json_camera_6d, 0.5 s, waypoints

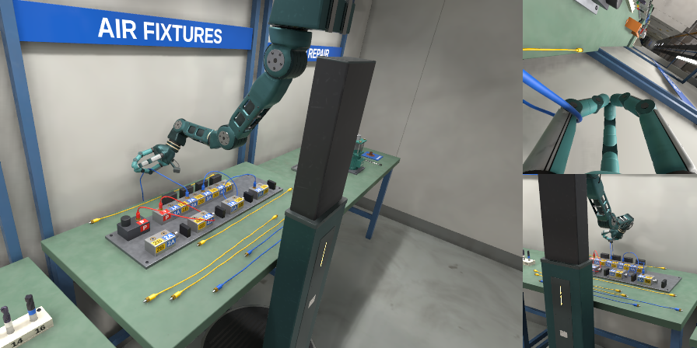R -480 -27 1248, -71 45 -54, -8 -81 -58, 3, tips 0 -10 152, 8 5 153, -8 5 153. Base. Camera 730, 12 -90 -41
{"arm": {"position": [-0.480, -0.027, 1.248], "rotation": [0.695, 0.369, -0.617, -0.080, -0.814, -0.576], "gripper": 0.003, "thumb": [0.000, -0.010, 0.152], "index": [0.008, 0.005, 0.153], "middle": [-0.008, 0.005, 0.153]}, "base": [0.000, 0.000, 0.000]}

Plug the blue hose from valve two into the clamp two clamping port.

{"arm": {"position": [-0.500, -0.038, 1.216], "rotation": [0.703, 0.366, -0.610, -0.066, -0.820, -0.568], "gripper": 0.002, "thumb": [0.000, -0.009, 0.153], "index": [0.008, 0.005, 0.153], "middle": [-0.008, 0.005, 0.153]}, "base": [0.000, 0.000, 0.000]}
